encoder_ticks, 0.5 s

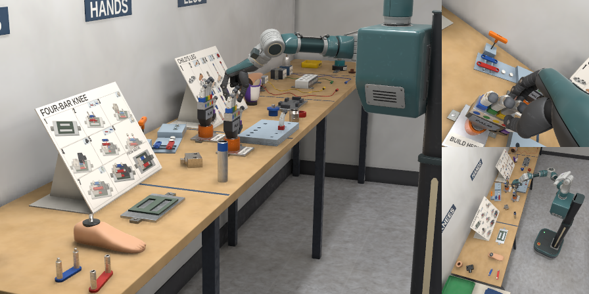R joints 78 48 -77 98 54 -61 45, 644 -140 964, 10 4 -99, 98 18 11, 23, tips 15 27 124, 25 65 126, 6 66 125, -9 41 60, -22 41 55. Torso joints 670. Base. Camera -581 1755 1408, 54 -80 -26, -83 -56 0
2931,2595,1176,3166,2666,1349,2557,23,15,27,124,25,65,126,6,66,125,-9,41,60,-22,41,55,670,0,0,2048

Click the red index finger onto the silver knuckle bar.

3000,2635,1236,3172,2772,1264,2478,41,15,19,124,24,74,126,6,75,125,-10,41,64,-21,39,58,671,0,0,2048
